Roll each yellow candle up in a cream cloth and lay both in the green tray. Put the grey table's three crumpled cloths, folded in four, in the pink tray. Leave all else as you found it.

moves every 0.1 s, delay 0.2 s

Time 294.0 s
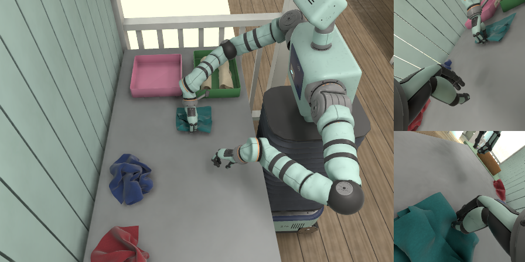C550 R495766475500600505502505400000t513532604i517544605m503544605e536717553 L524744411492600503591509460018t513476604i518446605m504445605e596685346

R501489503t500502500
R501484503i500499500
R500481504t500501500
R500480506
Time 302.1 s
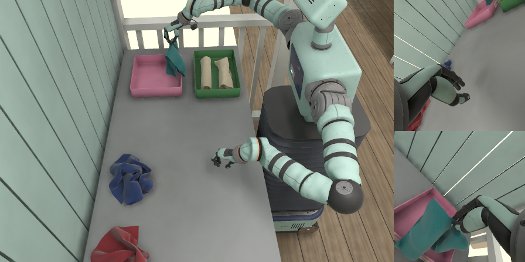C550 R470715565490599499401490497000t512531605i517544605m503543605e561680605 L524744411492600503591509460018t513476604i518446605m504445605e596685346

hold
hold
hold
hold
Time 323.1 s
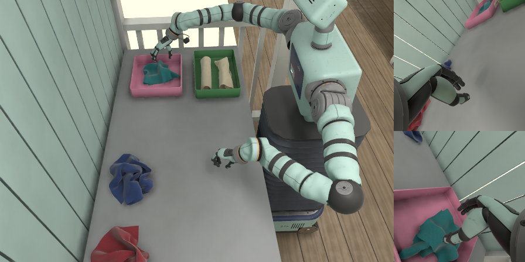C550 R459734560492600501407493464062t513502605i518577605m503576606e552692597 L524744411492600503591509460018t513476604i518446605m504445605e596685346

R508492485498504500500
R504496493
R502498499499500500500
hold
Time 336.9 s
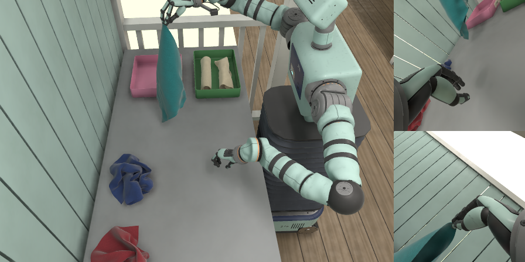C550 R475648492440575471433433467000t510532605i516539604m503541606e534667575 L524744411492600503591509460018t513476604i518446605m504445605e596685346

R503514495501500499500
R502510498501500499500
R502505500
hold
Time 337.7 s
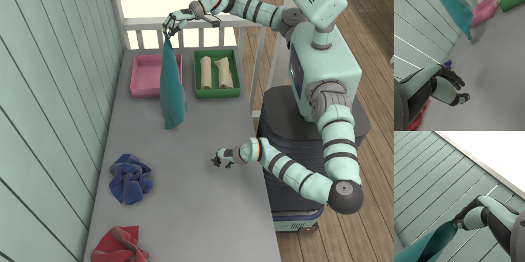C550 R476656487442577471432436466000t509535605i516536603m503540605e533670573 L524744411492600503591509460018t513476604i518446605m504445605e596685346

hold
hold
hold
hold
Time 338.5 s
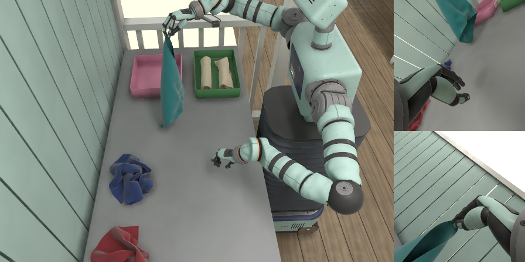C550 R476656488442577472432436466000t509535605i516536603m503540605e533670574 L524744411492600503591509460018t513476604i518446605m504445605e596685346

hold
hold
hold
hold
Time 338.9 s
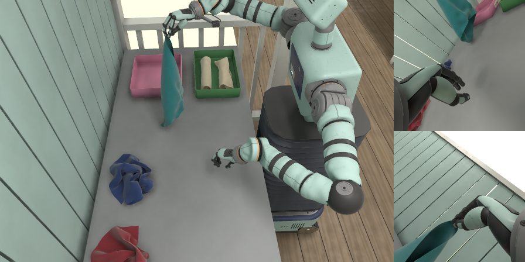C550 R476656488442577472432436466000t509535605i516536603m503540605e533670574 L524744411492600503591509460018t513476604i518446605m504445605e596685346

hold
hold
hold
hold
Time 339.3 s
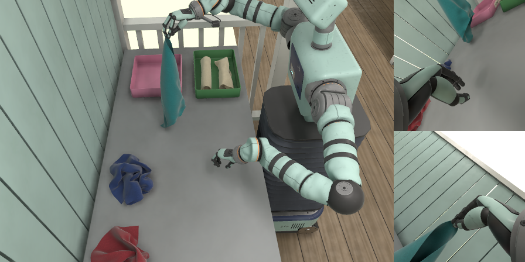C550 R476656488442577471432436466000t509535605i516536603m503540605e533670574 L524744411492600503591509460018t513476604i518446605m504445605e596685346

hold
hold
hold
hold
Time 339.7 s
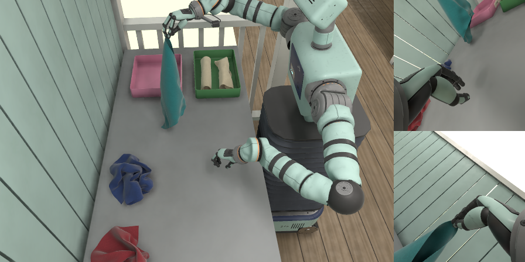C550 R476656488442577471432436466000t509535605i516536603m503540605e533670574 L524744411492600503591509460018t513476604i518446605m504445605e596685346

hold
hold
hold
hold
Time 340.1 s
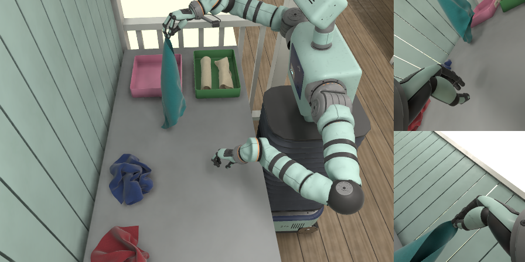C550 R476656488442577471432436466000t509535605i516536603m503540605e533670574 L524744411492600503591509460018t513476604i518446605m504445605e596685346

hold
hold
hold
hold
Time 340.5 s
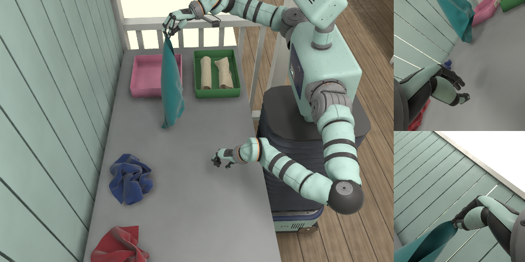C550 R476656488442577471432436466000t509535605i516536603m503540605e533670574 L524744411492600503591509460018t513476604i518446605m504445605e596685346

R500498501498502499500 L499498504500500501500
R499498501496505497500 L497497508501501502500
R498497501495507496500 L495497512502502503500
R496497501494509495500 L494496514502502504500
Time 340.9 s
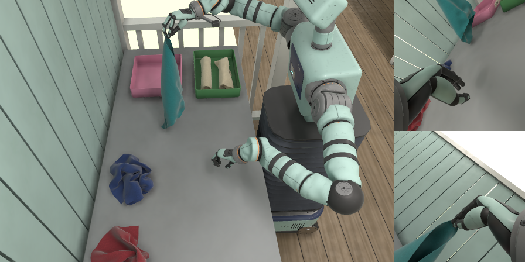C550 R475656488443577471430436468000t509535605i516536603m503540605e532670573 L523744412491600504591510460018t513476604i518446605m504445605e595687347

R496497501494509494500e497493492 L494496516502502504500
R496497501493509494500 L493496516502502504500
R496497501493510494500 L493496516502501505500
R497496501493509494500 L493496516503501505500
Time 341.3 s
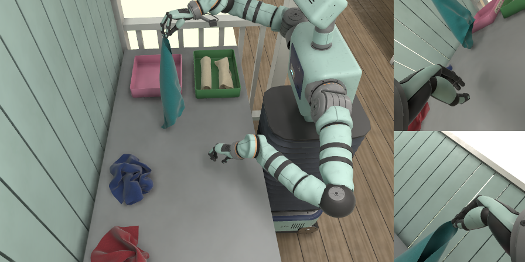C550 R473655488446579471421440484000t509536605i516536603m503541606e531667569 L520743418486599507589516458018t513476604i518446605m504445605e592695348

R497497501493509494500 L493497516503502504500
R496497501494510495500 L493496516502502504500
R496497501494510495500 L493496516502502505500
R496497501493509494500 L493496516502502505500
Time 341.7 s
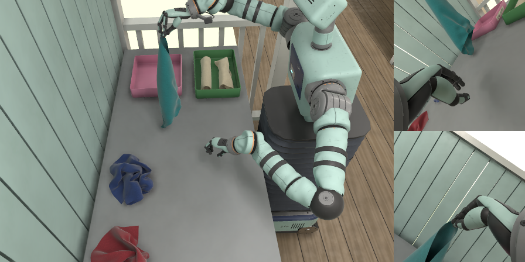C550 R471654488449581470415448502000t509536605i516536603m503541606e530665565 L516742425480597511587523456018t513476604i518446605m504445605e588703351

R496497501493509494500 L493496516502502504500
R496497501494509494500 L493496516503502504500
R497497501493509494500 L493496516503502504500
R497497501493510494500 L493496516502502504500
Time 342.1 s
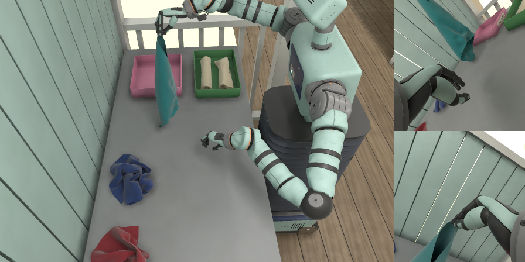C550 R469654487453583469412457519000t509536604i516536603m503541606e529662560 L512741432474595515584530454018t513476604i518446605m504445605e584710354

R496497501494510495500 L494497516502502505500
R496497501494509495500 L493497516503502505500
R496497501493509494500 L493496516503502504500
R496497502493509494500 L493496516502502504500
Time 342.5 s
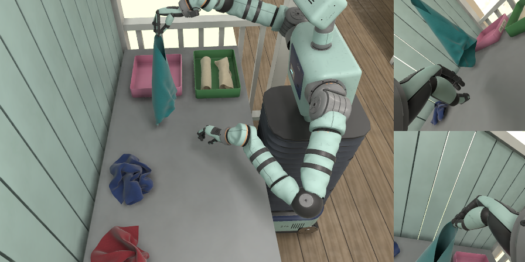C550 R467653487456584468412467534000t509536604i516536603m503541606e528660556 L508740439469593519581536453018t513476604i518446605m504445605e581714358

R497497501493509494500 L493496515502501505500
R497497501493510494500 L493496516502501505500
R496497501494510495500 L493496516502502504500
R496497501494509495500 L494497515502502504500
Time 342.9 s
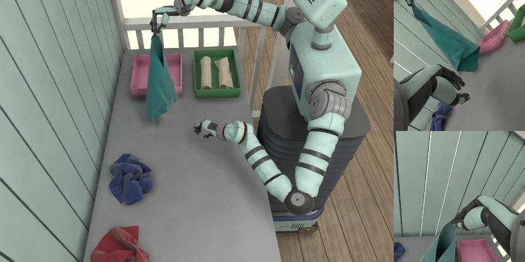C550 R464653487460584464416482551000t509536604i516536603m503541606e528657551 L504739446463590523576544453018t513476604i518446605m504445605e577722364

R498497502495507495500 L495497512502502504500
R499498501496505497500 L497497509
L499497506501500501500
hold
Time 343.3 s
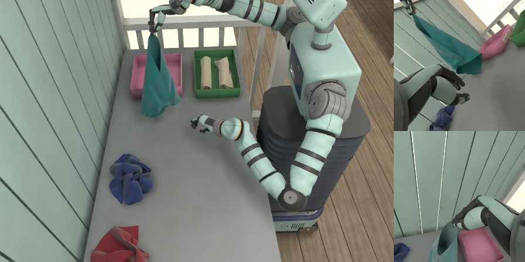C550 R462652487462584462422493562000t509536604i516536603m503541606e528654547 L501738452459587527572549452018t513476604i518446605m504445605e574725368

hold
hold
hold
hold
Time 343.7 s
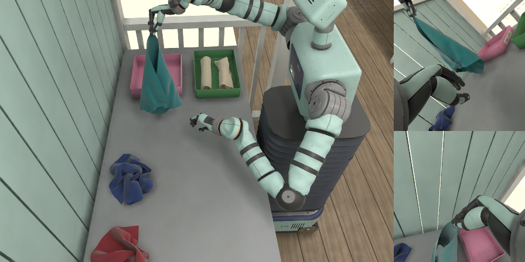C550 R462652487461584462423494563000t509536604i516536603m503541606e528654547 L500738453458587527572550452018t513476604i518446605m504445605e574725368

hold
hold
hold
hold
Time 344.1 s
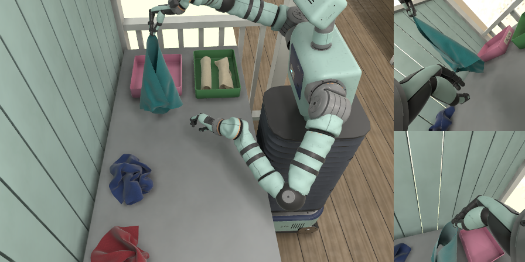C550 R462652487461584462423494563000t509536604i516536603m503541606e528654547 L500738453458587527572550452018t513476604i518446605m504445605e574725368

hold
hold
hold
hold
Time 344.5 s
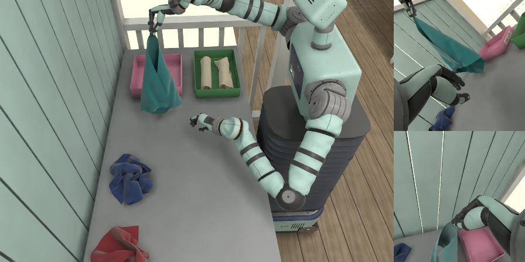C550 R462652487461584462423494563000t509536604i516536603m503541606e528654547 L500738453458587527572550452018t513476604i518446605m504445605e574725368

hold
hold
hold
hold
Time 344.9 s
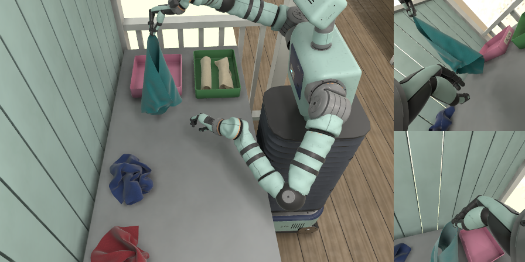C550 R462652487461584462423494563000t509536604i516536603m503541606e528654547 L500738453458587527572550452018t513476604i518446605m504445605e574725368

hold
hold
hold
hold
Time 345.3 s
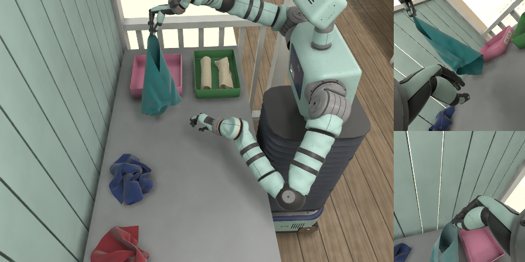C550 R462652487461584462423494563000t509536604i516536603m503541606e528654547 L500738453458587527572550452018t513476604i518446605m504445605e574725368

L500494502500497502500t500502500i500498500m500498500
L499488503500494503500
L499483503501490504500
L498479505502486506500
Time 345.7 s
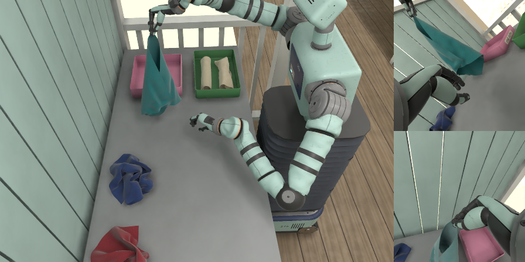C550 R462652487461584462423494563000t509536604i516536603m503541606e528654547 L500736453456586526573551455019t513477604i518445605m504444605e574727370

L497477505501485507500
L497476505501485507500
L496477506501485507500
L496478506501485507500
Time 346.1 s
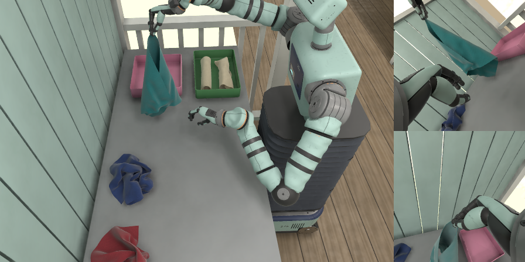C550 R462652487461584462423494563000t509536604i516536603m503541606e528654547 L498729454446582519576557469021t513478604i518444605m504443605e573734378

L496479506501485507500e490511534
L496479505501485507500e489508534
R502498501 L496479505501485507500e489507535
L495480506502485506500e489505535
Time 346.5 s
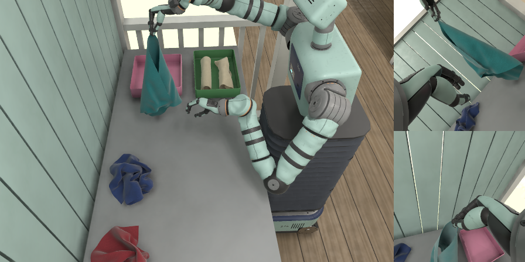C550 R462652487461584462423494563000t509536604i516536603m503541606e528654547 L495718456434575506574566489021t513478604i518444605m504443605e568742397

L495480506501485506500
L495481506501485507500
L495481506502485507500
L494482505503487506500
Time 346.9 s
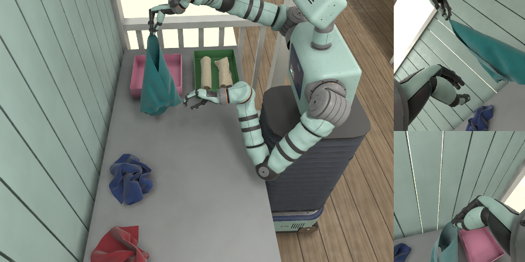C550 R462652487461584462423494563000t509536604i516536603m503541606e528654547 L493711458428569493569572505021t513478604i518444605m504443605e565744409

L494482504507492504500
L494482503513497501500e492494518
L494483502516499500500e490492513
L494483503516499501500e488490510
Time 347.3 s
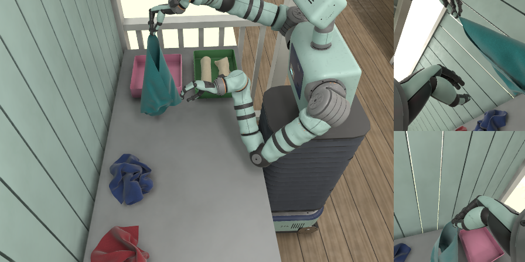C550 R462652488461584462423494563000t509536604i516536603m503541606e528654547 L489702460425565485560576525021t513478604i518444605m504443605e560742424

L493483503516499501500e488489509
L492483503516499500500e488489508
L492483503515499500500e488488507
L493483503515499501500e488489506
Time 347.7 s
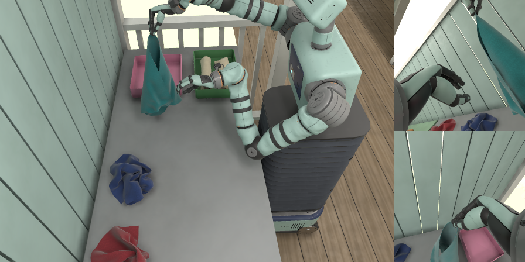C550 R462652487461584462423494563000t509536604i516536603m503541606e528654547 L486696461425566499560569542021t513478604i518444605m504443605e556738427

L493484503516499501500e489489505
L492484503516500500500e489488504
L492484503516500500500e489488503
L492485503516499500500e490488503
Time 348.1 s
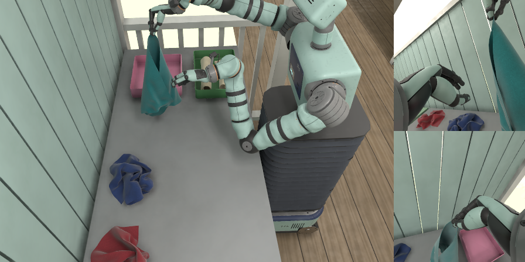C550 R462652488461584462423494563000t509536604i516536603m503541606e528654547 L481688464425564516559555560021t513478604i518444605m504443605e550732432

L491486503516499500500e490488502
L491486503516499501500e490488501
L491486503516499501500e490489500
L491487503516499500500e491488500
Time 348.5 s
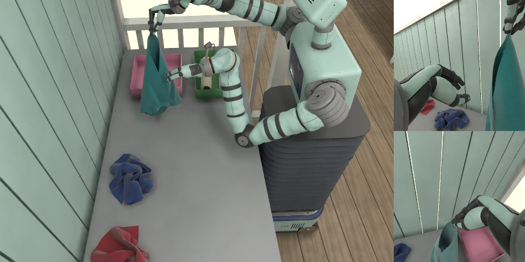C550 R462652488461584462423494563000t509536604i516536603m503541606e528654547 L477682466424558530558538572021t513478604i518444605m504443605e545726433

L491488503515499500500e491488498
L491487504515499501500e491488497
L490488504516499501500e492488497
L490489504516499500500e493489497
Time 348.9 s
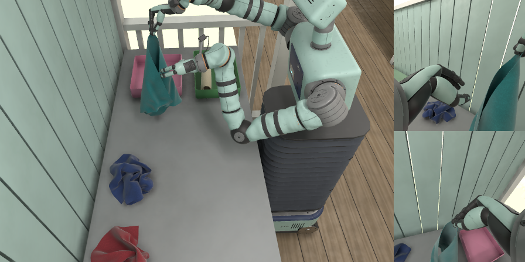C550 R462652488461584462423494563000t509536604i516536603m503541606e528654547 L472677468424549542556520580021t513478604i518444605m504443605e541721433

L493491502512500500500e495492499
L495493501508500500500e497496500
L498495501505500501500
hold
